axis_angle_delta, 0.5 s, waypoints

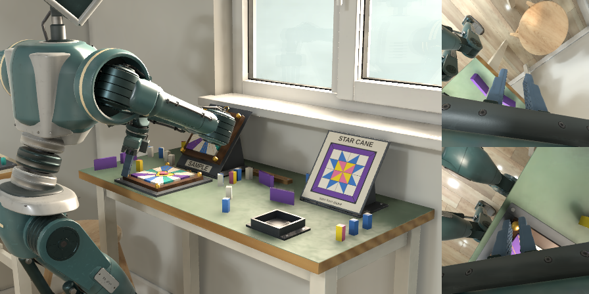R 261 75 32, -21 21 -96, 71 71 0, 13. L 290 398 154, 0 -1 -100, 80 60 -1, 28. Base. Camera -764 -1481 572, 65 72 -25, 74 -68 -2

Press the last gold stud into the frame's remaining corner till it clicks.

right position: 0.0 0.0 0.1; rotation: -0.64 -0.72 0.27 0.1; gripper: 0.0
left position: 0.0 0.0 0.0
base: 0.0 0.0 0.0
